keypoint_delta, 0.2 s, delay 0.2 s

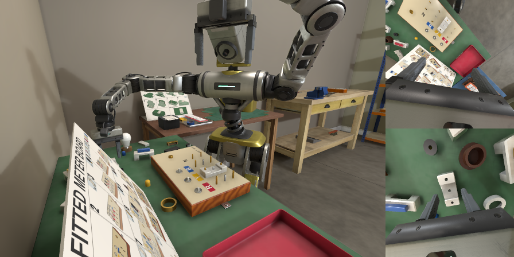R -348 336 713, 0 100 0, -84 0 -55, 54. L 71 -25 474, 0 100 0, 87 0 -50, 110. Base. Camera 1183, 0 29 96, 100 2 0

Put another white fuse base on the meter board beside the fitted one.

R501507499500499500500499501 L500500500
